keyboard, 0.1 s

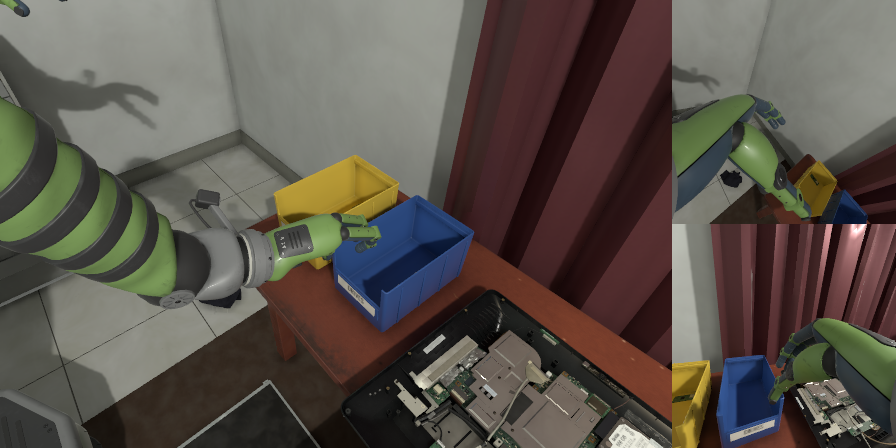R 0 429 413, 36 76 54, 89 -45 4, 36, tips 15 15 147, 23 66 144, 6 67 144. L -407 146 622, 81 58 10, 17 -6 -98, 118, tips 15 27 141, 23 -110 144, 6 -110 144. Camera 669, -1 68 73, 100 1 0

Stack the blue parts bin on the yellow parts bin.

R> d5 f18 w10 k3 q2 l2
